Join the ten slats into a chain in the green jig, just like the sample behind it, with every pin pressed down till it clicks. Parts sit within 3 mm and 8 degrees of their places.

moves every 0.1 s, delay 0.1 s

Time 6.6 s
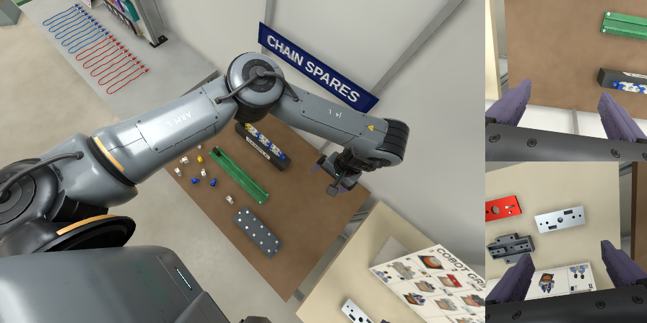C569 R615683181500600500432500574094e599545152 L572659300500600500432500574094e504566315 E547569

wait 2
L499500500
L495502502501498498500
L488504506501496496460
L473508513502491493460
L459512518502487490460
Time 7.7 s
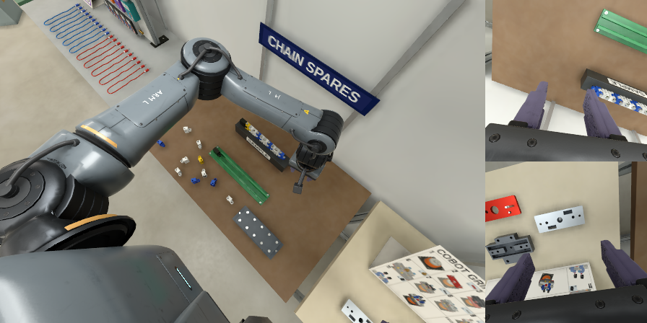C569 R614683180500600500432500574094e599545152 L551666308517598506418511556044e477579337 E547569

L451522522502485494500e431561496
L447526523502484495500e429543494
L440530525502482496500e427522496
L437533526501481498500
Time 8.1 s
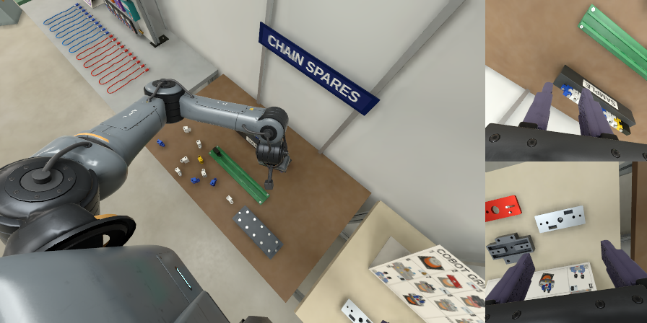C569 R614683180500600500432500574094e599545152 L529675318524596513408518536038e446605338 E547569

L435534525500481499500
L436534525499481500500
L435534525498481502500
L435532524497481503500
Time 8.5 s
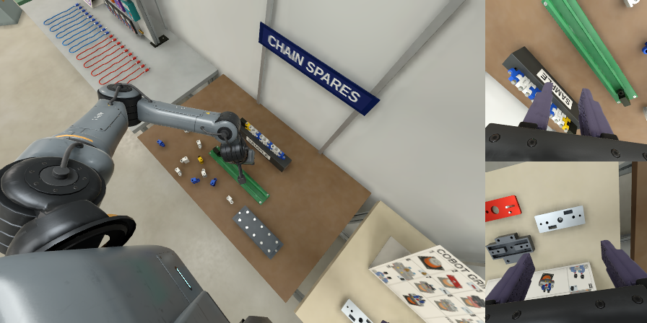C569 R614683180500600500432500574094e599545152 L501690330520596520402519508038e417604337 E547569

L435531523495481504500e465480496
L434528523493481504500e470483494
L435525523491481504500e470492488
L439522520490482504500e474498486
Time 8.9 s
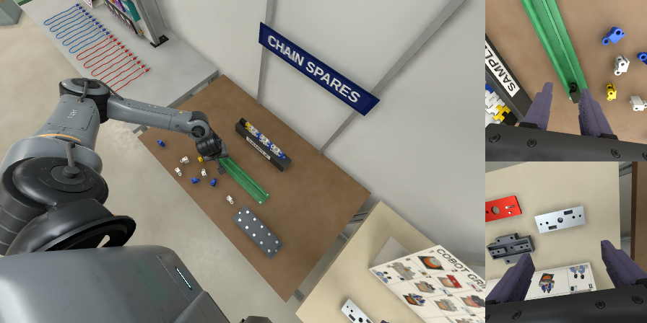C569 R614683180500600500432500574094e599545152 L473703341509598517403513478038e400597334 E547569

L446518518489484504500e481500488
L461512513491488503500e488500492
L476507507493493501500
L489504503496497500500
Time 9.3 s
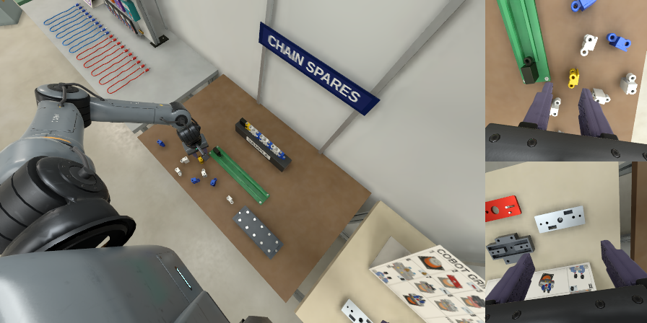C569 R614683180500600500432500574094e599545152 L450711348501600503411502455038e392596330 E547569

hold
hold
hold
hold
R500501500 L500501500
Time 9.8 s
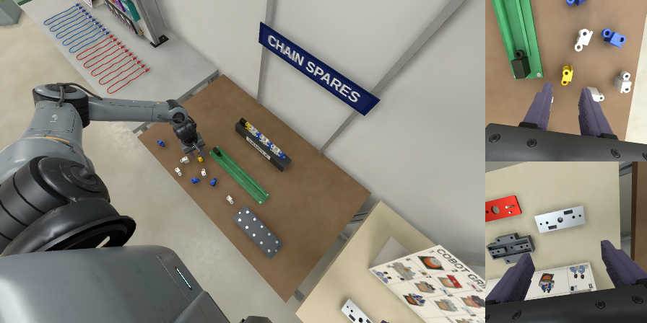C569 R614683180500600500432500574094e599545152 L447712349501600500412500452038e391596329 E547569

R500506500e500506500 L500507500e500508500
R500515500e500515500 L500515500e500516500
R499522499e500522500 L500521499e500522500
R500524500e500524500 L500523500e501523500
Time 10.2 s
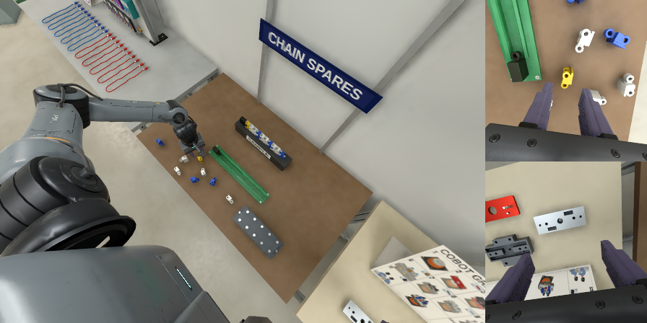C568 R610688179500600500432500574094e595549151 L442717347501600500412500452038e387600327 E547569

R500523501e500523500 L500523500e501523500
R500518500e499518499 L500518500e500519500
R500510500e499510499 L500510500e499511500
hold
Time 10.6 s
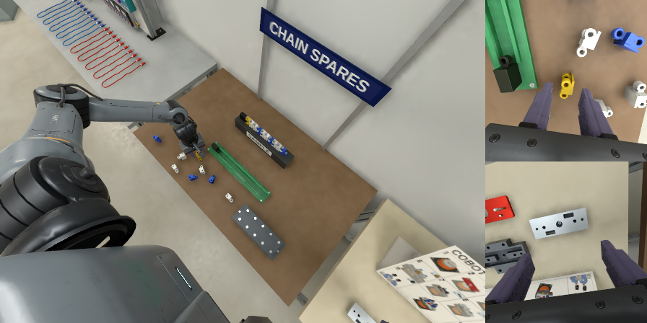C570 R620686174500600500432500573094e605547145 L450715340500600500413500451038e395598320 E547569

L500500501
hold
hold
hold
L499501500500499501500
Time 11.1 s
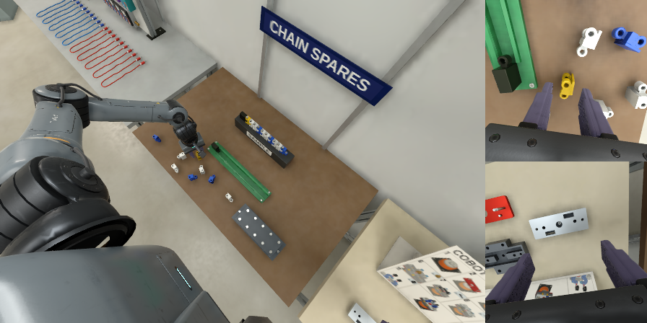C569 R617688180500600500431500573094e602550151 L447717346501600500413500451038e392601325 E547569

L499502501500498501500
L499504501500498500500
L498505501500498500500
L498508501
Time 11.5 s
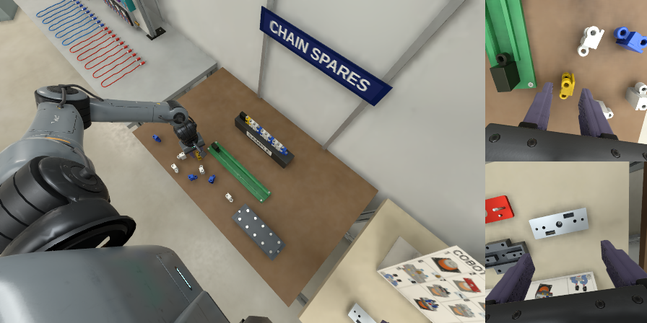C569 R617688180500600500431500573094e602550151 L446718346500600500414500449038e392602325 E547569

L500510501
L500511500
L500510500
L499508500
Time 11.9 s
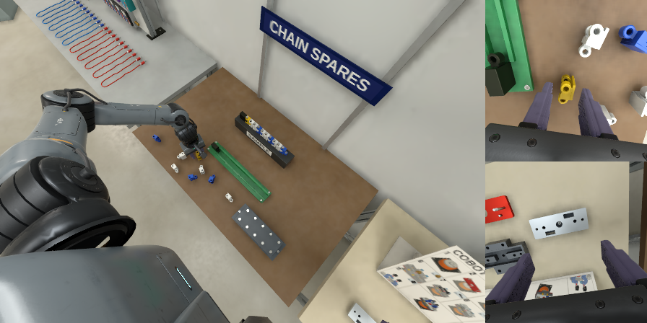C569 R617688180500600500431500573094e602550151 L446723347500600500414500448038e393605324 E547569

L500506500
L500503500
hold
L500500500500499500462
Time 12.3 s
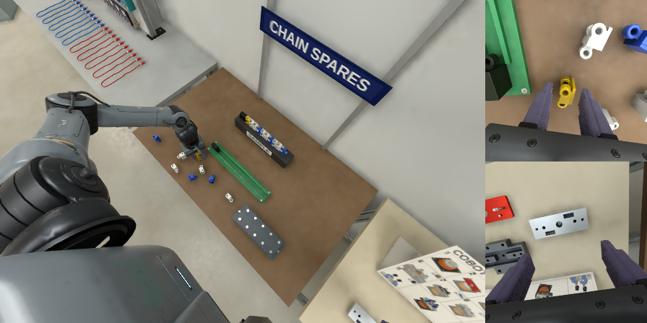C569 R617688180500600500431500573094e602550151 L446725347500600500414500448038e394607324 E547569

hold
hold
hold
hold
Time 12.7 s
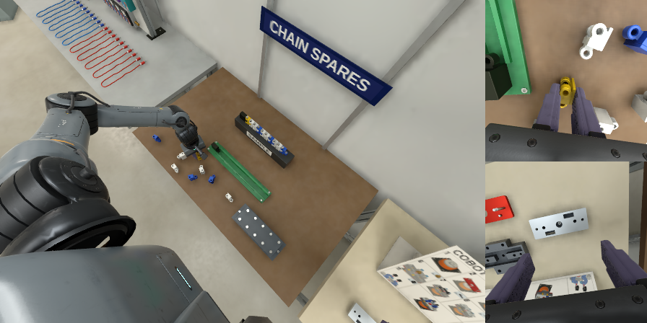C569 R617688180500600500431500573094e602550151 L446725347500600500415500447019e394607324 E547569

hold
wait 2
L501494500500504500500
L503487500500510500500
L507480501500519500500
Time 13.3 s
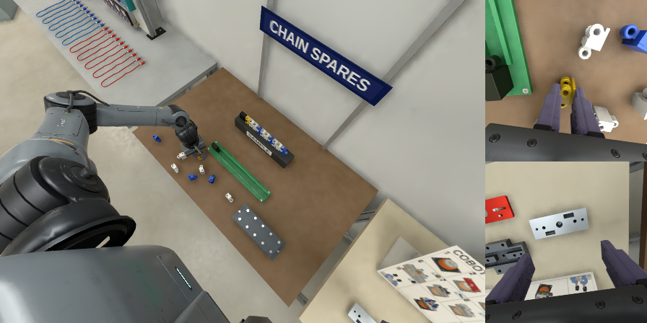C569 R617688180500600500431500573094e602550151 L446723347500600500413500451018e394606324 E547569

L511475500500529500500
L514476500500536500500
L515480500500540500500
L516488501500542500500
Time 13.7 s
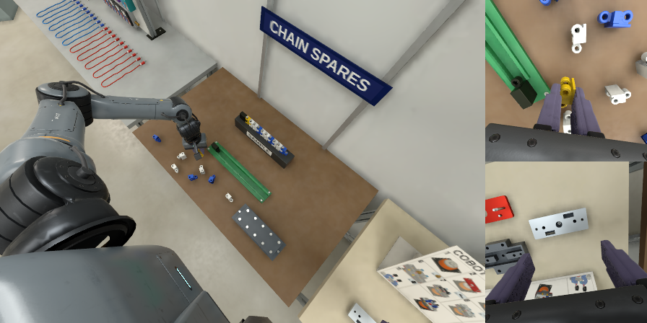C569 R617688180500600500431500573094e602550151 L452713347500600500400500496018e394601327 E547569

L515495501500542501500
L515500500500542501500
L516500500499542500500
L515500500499542500500
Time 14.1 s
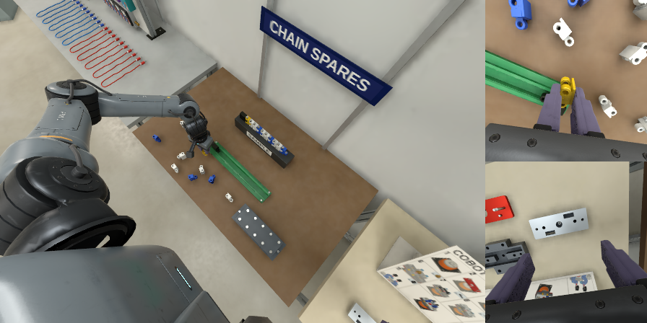C569 R617688180500600500431500573094e602550151 L458711347499600500418500557018e397602329 E547569

L516500500500542500500
L516500500500542500500
L516500501500542500500
L515500501500542500500
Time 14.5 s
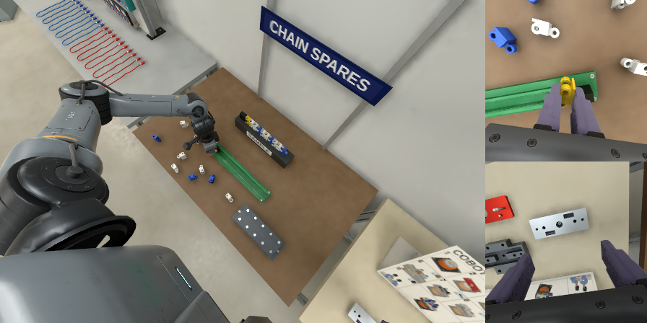C569 R617688180500600500431500573094e602550151 L465711347500600500468500595018e403604330 E547569

L515501500500542500500
L516502500500543500500
L515504500500542500500
L514508500500538500500
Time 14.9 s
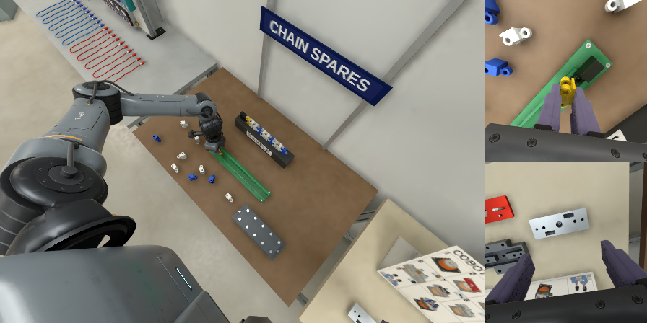C569 R617688180500600500431500573094e602550151 L472711347499600500532500595018e409606332 E547569

L512513500500533500500
L509513500500523500500
L505509501501513499500
L501504501
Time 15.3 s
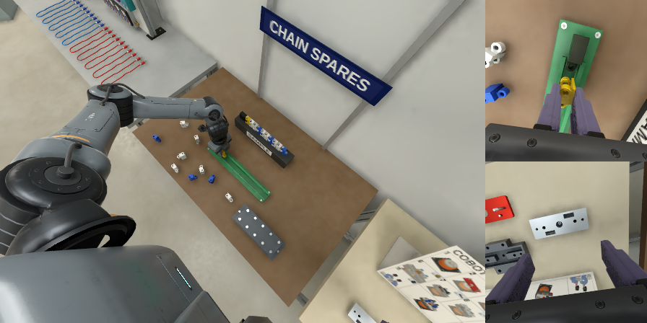C569 R617688180500600500431500573094e602550151 L477716347499600500568500573018e415609333 E547569

L499502500500501500500
hold
hold
L501505499500501500500
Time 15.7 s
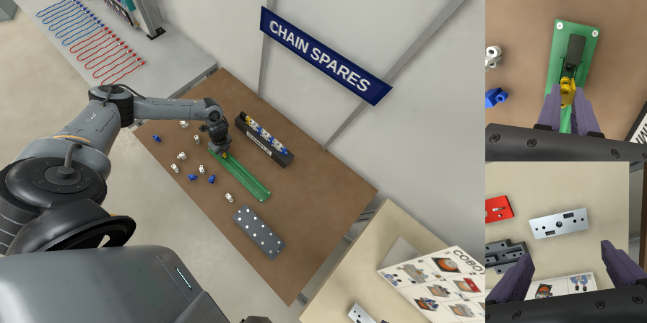C569 R617688180500600500431500573094e602550151 L477717348500600500570500571018e415610332 E547569

L501510500500502500500
L499512501
L497510503
L494506506
